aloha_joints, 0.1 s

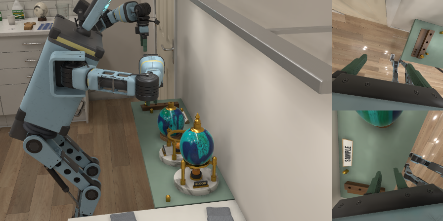R joints 113 33 -87 118 88 -93 146, 417 -106 914, 0 0 -100, -87 -49 0, 34. L joints 140 63 -90 112 -72 105 -128, 435 320 1078, 0 0 -100, 0 -100 0, 110. Torso joints 398. Base. Camera 176 -1940 1694, 15 90 -41, 99 -17 -1
[2.452, 1.093, -1.568, 1.959, -1.258, 1.830, -2.234, 1.00, 1.978, 0.579, -1.512, 2.064, 1.529, -1.618, 2.545, 0.31, 0.398, 0.000, 0.000, 0.000]

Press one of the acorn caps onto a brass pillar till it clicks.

[2.450, 1.094, -1.568, 1.959, -1.258, 1.828, -2.235, 1.00, 1.952, 0.425, -1.554, 1.956, 1.483, -1.581, 2.737, 0.31, 0.398, 0.000, 0.000, 0.000]
